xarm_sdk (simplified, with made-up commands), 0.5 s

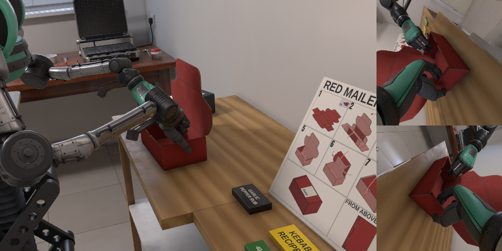R 482 -133 59, 50 6 -86, -6 100 4, 31, tips 15 23 124, 23 70 125, 7 70 125, -10 41 64, -22 39 57. L 468 77 62, 50 1 -87, -6 100 -3, 31, tips 15 -24 125, 24 -70 126, 6 -70 125, -10 -40 69, -21 -39 59. Base. Camera 199 -1184 543, 25 90 -36, 95 -30 -8
right.set_servo_cartesian([481.9, -133.0, 59.2, 177.6, 30.2, -177.6])
right.set_gripper_position(277)
right.move_thumb(14.9, 23.4, 124.1)
right.move_index(23.4, 69.5, 125.5)
right.move_middle(6.9, 69.8, 124.6)
right.move_ring(-9.7, 41.1, 64.2)
right.move_little(-21.9, 39.5, 57.4)
left.set_servo_cartesian([467.6, 76.5, 61.6, -178.3, 29.8, -175.8])
left.set_gripper_position(275)
left.move_thumb(15.2, -23.8, 124.5)
left.move_index(23.8, -70.0, 125.5)
left.move_middle(6.0, -69.8, 125.4)
left.move_ring(-10.2, -40.1, 68.5)
left.move_little(-21.1, -39.0, 59.3)
base.move(0.0, 0.0, 0.0)

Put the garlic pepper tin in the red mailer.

right.set_servo_cartesian([466.3, -154.4, 112.3, 172.8, 20.2, -190.1])
right.set_gripper_position(486)
right.move_thumb(14.9, 9.2, 124.1)
right.move_index(23.4, 84.3, 125.5)
right.move_middle(6.0, 84.5, 125.6)
right.move_ring(-9.7, 40.2, 65.7)
right.move_little(-20.9, 39.5, 59.1)
left.set_servo_cartesian([452.2, 95.8, 108.6, -171.5, 22.3, -165.0])
left.set_gripper_position(473)
left.move_thumb(15.1, -10.1, 124.5)
left.move_index(23.9, -83.6, 125.6)
left.move_middle(6.0, -83.4, 125.4)
left.move_ring(-10.2, -40.1, 66.5)
left.move_little(-21.5, -39.1, 59.3)
